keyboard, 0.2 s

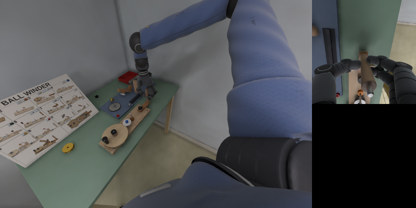R -66 497 575, 6 100 -4, 86 -8 -50, 10, tips 0 -18 158, 15 16 159, -15 13 159. Base. Camera 576, 0 70 71, 100 0 0

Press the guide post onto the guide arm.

> r4 x3 thumb 0 -13 6 index 0 12 5 middle 0 10 5
